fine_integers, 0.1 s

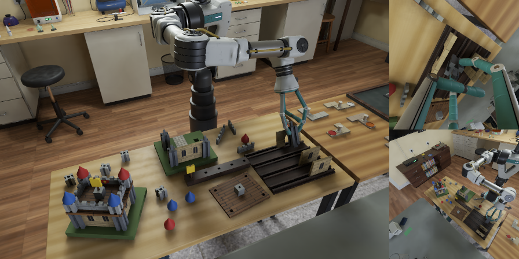R 567 34 86, 46 -8 -88, 87 -15 47, 49, tips 0 53 154, 18 8 202, -19 8 202. Base. Camera 1082 -665 720, -69 38 -61, 51 86 -4
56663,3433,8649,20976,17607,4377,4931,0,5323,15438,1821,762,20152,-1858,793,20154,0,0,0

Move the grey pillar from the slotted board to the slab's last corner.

56300,2867,11255,21090,17783,4203,3452,0,5266,15486,962,612,19956,-998,636,19960,1,0,1
